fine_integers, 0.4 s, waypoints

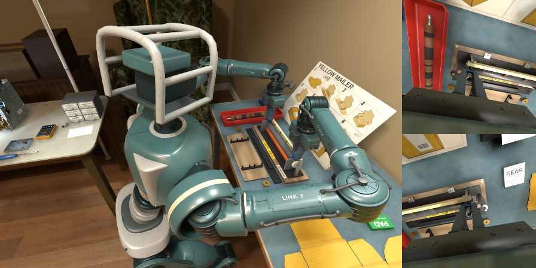R 467 -83 100, 1 0 -100, -20 -98 0, 13. L 514 151 100, 1 0 -100, -20 -98 0, 13. Base. Camera -46 -460 679, 26 71 -66, 93 -37 -3
46706,-8262,10013,-31229,3175,-165,1347,51408,15098,9973,31246,-3121,163,1345,0,0,0

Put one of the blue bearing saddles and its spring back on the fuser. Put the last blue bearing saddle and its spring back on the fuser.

46691,-8256,8884,-31225,3177,-167,973,51412,15108,9100,31229,-3228,175,909,0,-1,0
